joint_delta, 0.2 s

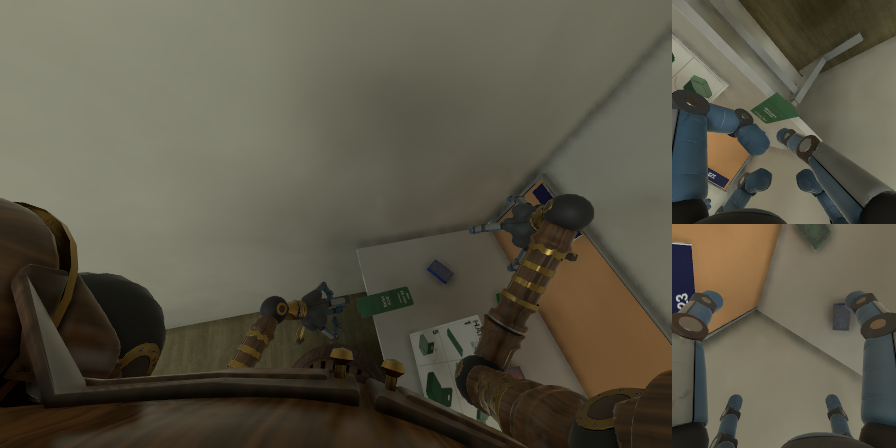R joints 48 9 -29 121 4 -105 -110, 609 -451 366, 38 -15 -91, -2 99 -17, 195, tips 0 -110 179, 110 0 179, 0 109 179, -109 0 179. L joints -11 -35 2 110 47 -55 -76, 330 47 100, 30 -64 -70, -31 63 -71, 14, tips 0 0 179, 34 0 132, 0 -34 132, -34 0 132. Torso joints 691. Base. Camera 100 13 1088, 51 10 -85, 20 -98 0

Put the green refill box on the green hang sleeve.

R511477507491493523476491t500508502i489500503m500489503r511500503 L500499500500500500500501i500500501m500500500r501500500 B500500500
